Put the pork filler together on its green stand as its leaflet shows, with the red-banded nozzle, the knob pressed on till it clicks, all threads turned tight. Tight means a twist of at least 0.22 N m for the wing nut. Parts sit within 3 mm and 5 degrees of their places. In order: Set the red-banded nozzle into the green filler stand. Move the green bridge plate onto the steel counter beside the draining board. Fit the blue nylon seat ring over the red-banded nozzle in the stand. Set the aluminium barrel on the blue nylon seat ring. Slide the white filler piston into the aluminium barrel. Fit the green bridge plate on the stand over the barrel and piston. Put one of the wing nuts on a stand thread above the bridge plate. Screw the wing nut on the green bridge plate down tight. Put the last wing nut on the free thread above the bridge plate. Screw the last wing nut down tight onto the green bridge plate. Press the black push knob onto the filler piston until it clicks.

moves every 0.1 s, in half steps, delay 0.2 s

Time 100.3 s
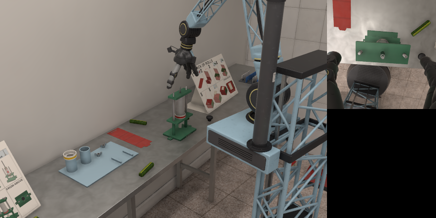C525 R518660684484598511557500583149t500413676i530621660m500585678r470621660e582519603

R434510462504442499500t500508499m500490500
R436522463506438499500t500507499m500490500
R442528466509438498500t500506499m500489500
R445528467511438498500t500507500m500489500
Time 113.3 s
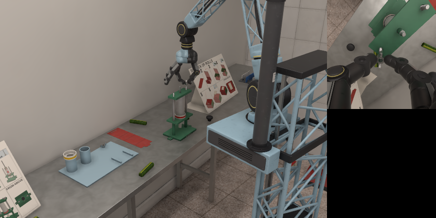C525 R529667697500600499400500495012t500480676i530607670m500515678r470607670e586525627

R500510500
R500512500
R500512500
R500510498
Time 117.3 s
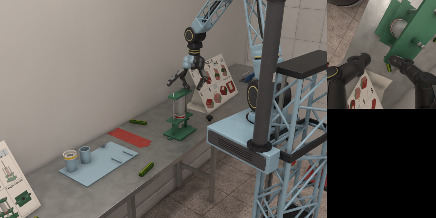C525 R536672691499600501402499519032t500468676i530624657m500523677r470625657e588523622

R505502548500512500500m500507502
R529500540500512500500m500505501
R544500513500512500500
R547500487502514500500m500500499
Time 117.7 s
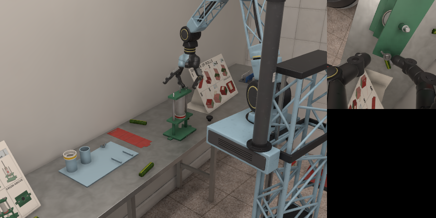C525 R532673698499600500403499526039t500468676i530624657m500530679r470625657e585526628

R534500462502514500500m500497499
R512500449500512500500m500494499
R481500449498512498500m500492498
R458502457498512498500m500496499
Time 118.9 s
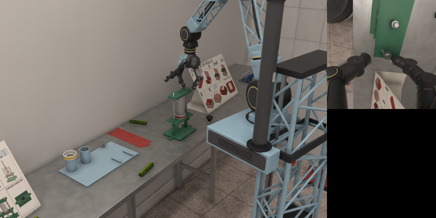C525 R534673698500600500415500553041t500468676i530624657m500532678r470625657e583525626

R520500453502514500500m500496499
R494500448500512500500m500494499
R466500457498512500500m500493499
R446502473498512500500m500496499
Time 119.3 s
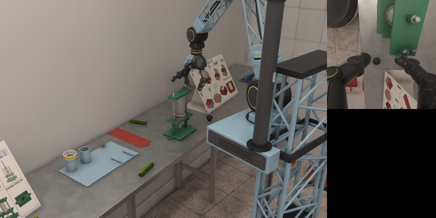C525 R541672692499600501422499562043t500468676i530624657m500534679r470625657e586523621

R444502503498510500500
R454502526498510500500
R479502545498512500500m500506502
R507502548500512500500m500508502
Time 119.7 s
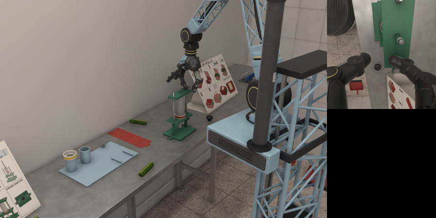C525 R531672689499600501428499569032t500468676i530624657m500523676r470625657e583523620

R532502533500512500500m500508502
R547500511500512500500
R544500482500512500500m500502500
R528500461500514500500
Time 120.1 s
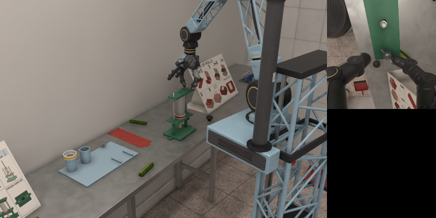C525 R534673696500600500434500575041t500468676i530624657m500532679r470625657e582525625

R502500449500514500500m500496499
R477500453500512500500m500494499
R453500468498512500500m500493499
R437500489498510500500m500495499
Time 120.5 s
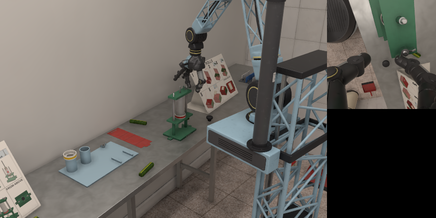C525 R539672689499600501443499582044t500468676i530624657m500534679r470625657e585522619

R449502520498510500500m500497500
R467504540500510500500
R497502546500510500500m500505502
R521502539500510500500m500508502
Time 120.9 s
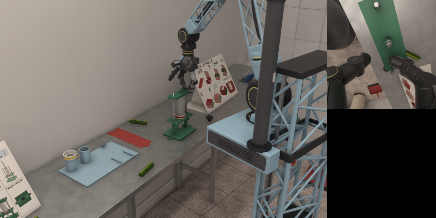C525 R529672689500600501451499587032t500468676i530624657m500523676r470625657e581523619

R522500523500508502500m500508502
R512500511m500506501
hold
Rm500501500
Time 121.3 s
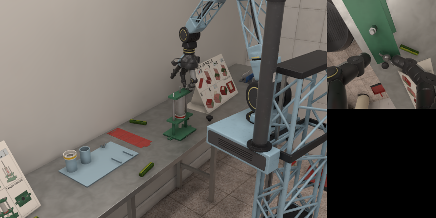C525 R531673695499600500456499590040t500468676i530624657m500531678r470625657e580525623

R500500502t500502500
R495502505t500506500m500499500
R490504508
R490504508t500506500
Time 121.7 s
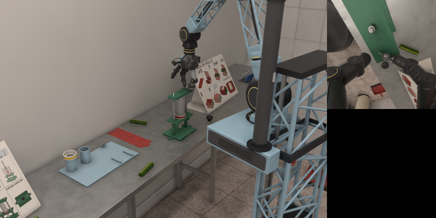C525 R531673695499600501456499590041t500469676i530624657m500533679r470625657e580525624

R492504509t500506500
R495502505t500506500
Rt500506500
Rt500506500
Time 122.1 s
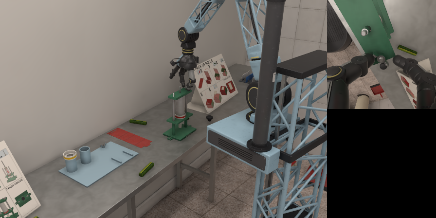C525 R530673697499600500456499590033t500476676i530624657m500532679r470625657e579526625

Rt500503499m500494499
Rt500508497i500495504m500485496r500497503
R498502502500500500500t500514494i500493506m500476492r500493506
Rt500518492i500492506m500475490r500491508
Ri500492506m500483493r500492506
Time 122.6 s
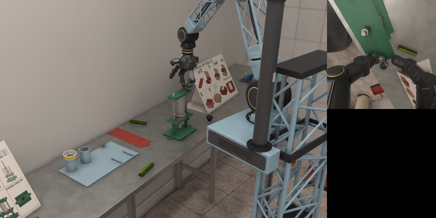C525 R530673697499600500456499590024t500479676i530623658m500526677r470624658e579526626

R499500504500514500500t500519492i500492506m500483493r500492506
R499500504500532500500i500492505m500483494r500493505
R497500504500540500500i500492505
R497500504500542500500i500492505
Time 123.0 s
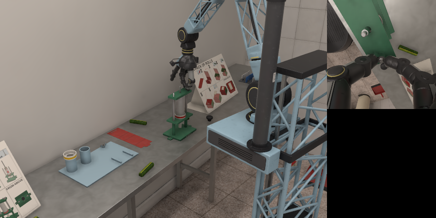C525 R530674697500600500459500591010t500482675i530613666m500515674r470611668e578526626

R497500504500544500500i500492505r500501499
R499500504500544502500i500492504
R499500504500544502500i500491504
R497500504500542500500
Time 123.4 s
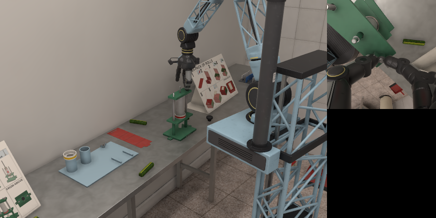C525 R529674697500600500489500599009t500482675i530604672m500515674r470606672e576526625

R497500504500536500500
R497500504500530500500
R499500504500526500500
R499500506500524500500
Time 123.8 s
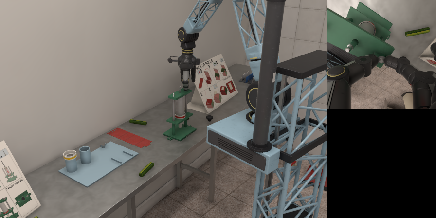C525 R530674697500600500518500598010t500482675i530595675m500515674r470603674e575526623

R499500504500524500500e502500502
R499500504500526500500
R499500506500526502500
R497500504500526502500
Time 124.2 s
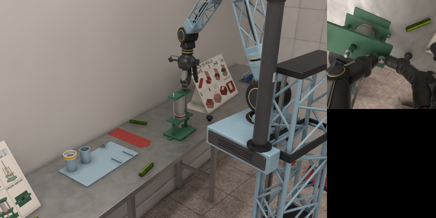C525 R530674697500600500535500594010t500483675i530595676m500515675r470603674e574526623

R497500504500524500500
R497500505500524500500
R499500506500522500500
R499500506502516500500
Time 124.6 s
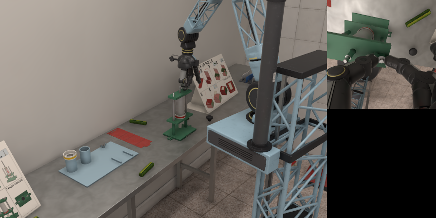C525 R529674697500600500550500586010t500483675i530595676m500516675r470603674e573526623

R499500506502512502500
R499500506500510502500
R499500506500512500500
R497500505500512500500
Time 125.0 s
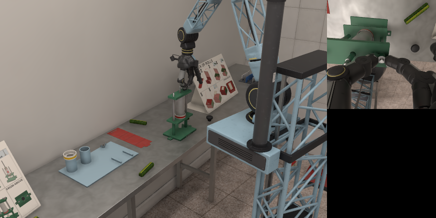C525 R530674697500600501559500581010t500482675i530595676m500516675r470603674e573526622

R499500506500512500500
R500500502500500500500
hold
hold
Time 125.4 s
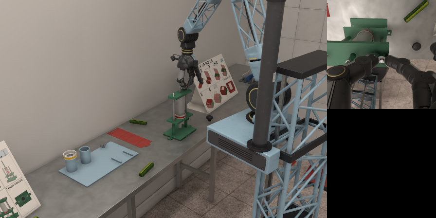C525 R529674697500600500564500577010t500483675i530595676m500516675r470603674e572526622

hold
hold
R500500502500502500500t500517493m500483493
R500500502500492500500t500508497m500492497r500502499
R500500502500484500500t500499500m500499500r500501500
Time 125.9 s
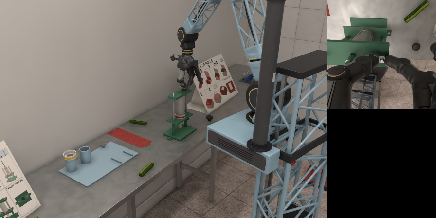C525 R529673697500600500562500579010t500483675i530595676m500516675r470603674e572526622

R500500502500484502500m500501500
R500500502500486502500t500499500
Rm500501500r500499501
Rt500498500i500504498m500502501r500502499
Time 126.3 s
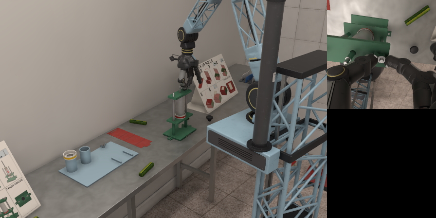C525 R529673697500600500553500585013t500481675i530595676m500517675r470603673e573526622

Rt500495500m500505501
Rt500494499m500506500r500502499
Rt500495500i500503499m500503500r500502499
R500494500t500496500i500514493m500502501r500509494
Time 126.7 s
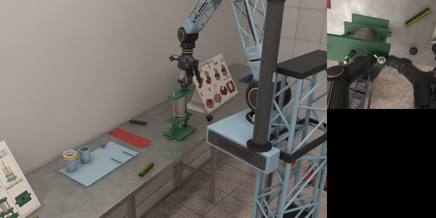C525 R529673697500600500551500586019t500478675i530598674m500520676r470605672e573526622

R500474498500498500500t500497501i500518489m500502502r500508495
R495452497500496500500i500518488r500513490
R482434488500488500500i500513490r500510492
R465428483502478500500t500499500i500508493m500501500r500509493
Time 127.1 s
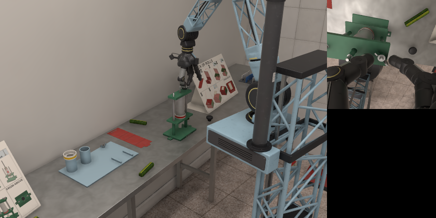C525 R529671697500600500551500586026t500474675i530610668m500524677r470611668e574525621

R448448473504464501500i500505496m500501500r500509492
R435476467506452501500r500505496
R431502466507444504500r500504496
R431514466509440504500
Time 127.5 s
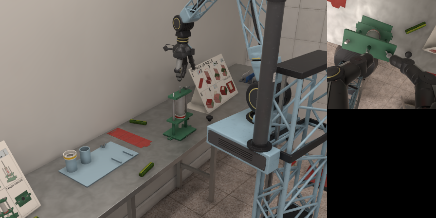C525 R521657692499600502532498595029t500473676i530624657m500525678r470622660e577522614

R437522467509438504500
R441526470511438504500
R444526473513438505500
R447524471513438505500
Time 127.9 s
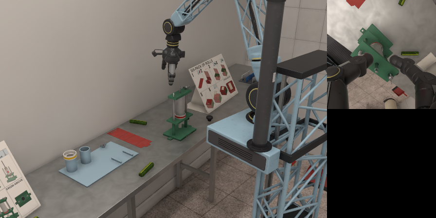C525 R506661686495600507487492599030t500473676i530625657m500525678r470624657e575523613

R448526473513438505500
R450528476514438503500
R452528476514438501500
R450528474512440500500
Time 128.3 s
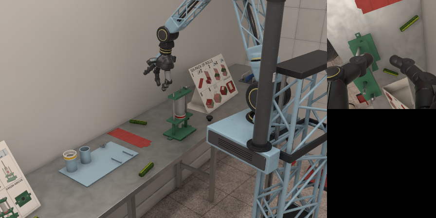C525 R494666680488598512444483581030t500473676i530625657m500526678r470625657e572524615

R452528476512440500500
R453528478515438499500
R454528477515438497500
R452528474513440496500
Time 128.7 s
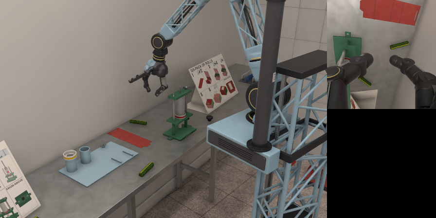C525 R484673675483597514414478546030t500473676i530625657m500526678r470625657e568526619

R452530476511440496500
R451530478511438494500
R451528478512438492500
R452528476510440492500
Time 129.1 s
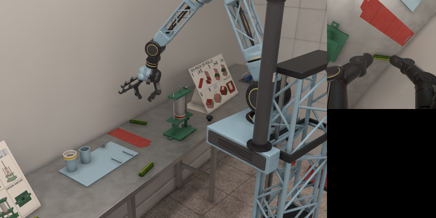C525 R474678671480597515403479507030t500473676i530625657m500526678r470625657e563530624

R451528478508440489500
R451530478508438489500
R448530475508438489500
R448530475506440489500
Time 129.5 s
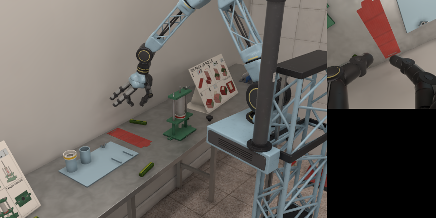C525 R463685666481598512411488455030t500473676i530625657m500526678r470625657e556536632

R448532475504440489500e463550552
R447536477504438489500
R445536477502438488500
R442538472500440488500
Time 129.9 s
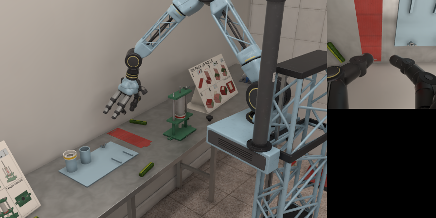C525 R451692660486599508440498420030t500473676i530625657m500526678r470625657e548545641

R438542473500440488500
R436546473500438490500
R431550468500438490500
R427556465500440492500
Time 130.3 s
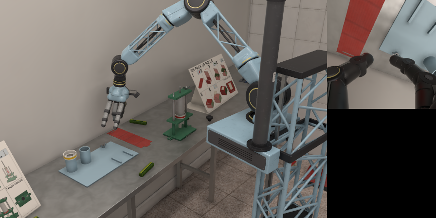C525 R439701655494600503483502402030t500473676i530625657m500526678r470625657e538559651

R429566468499448494500
R438574471499460496500
R459566482500474500500
R478550489502488502500
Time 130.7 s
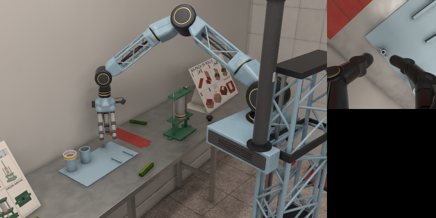C525 R424714648500600500524500403030t500473676i530625657m500526678r470625657e523579655

R495524497
R500506500500500502500
hold
hold
